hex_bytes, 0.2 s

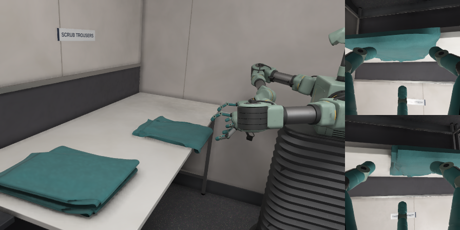R 320 411 1293, -79 60 13, -44 -40 -80, 99, tips 0 -58 147, 50 29 146, -50 28 147. L 254 412 1110, -70 60 39, -16 40 -90, 95, tips 0 56 147, 47 -28 147, -48 -28 147. Base. Camera 1299, 3 31 95, 100 -8 0

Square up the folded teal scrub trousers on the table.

8A67A98DB7E57E180C4CC8008008008008008008008008008AF8598DE8147DA8024DC8007E8800800800800800800800800800800
